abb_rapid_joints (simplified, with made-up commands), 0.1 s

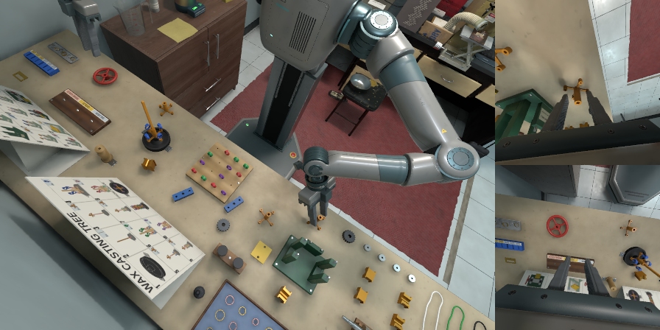R joints 93 77 -84 104 -92 89 -153, 574 -526 1075, 18 0 -98, 0 100 0, 35. L joints 74 61 -97 123 -128 100 -38, 510 441 889, 12 49 -87, -97 23 0, 45. Torso joints 759. Base. Camera 906 287 1696, -44 -18 -88, -58 81 12
T_ROB_R: MoveAbsJ [92.8,76.6,-83.9,103.6,-92.1,88.7,-153.0], v10, fine, tool0;
T_ROB_R: g_MoveTo 35.1;
T_ROB_L: MoveAbsJ [73.9,60.6,-97.2,122.6,-127.7,100.1,-38.1], v10, fine, tool0;
T_ROB_L: g_MoveTo 45.2;
Set_torso [759.1];
Set_base [0.0,0.0,0.0];

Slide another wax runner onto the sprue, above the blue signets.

T_ROB_L: MoveAbsJ [73.9,60.5,-97.2,122.5,-127.6,100.1,-38.1], v10, fine, tool0;
T_ROB_L: g_MoveTo 5.2;
Set_base [0.0,-0.1,0.0];
